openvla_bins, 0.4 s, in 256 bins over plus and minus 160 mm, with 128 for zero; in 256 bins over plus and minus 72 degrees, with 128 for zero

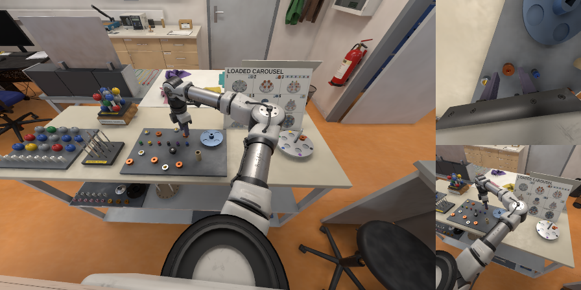R -165 -71 717, 0 66 76, 60 60 -52, 40. Base. Camera 544, 0 -66 -75

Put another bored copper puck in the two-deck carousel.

128 136 137 128 128 128 93 128 128 128
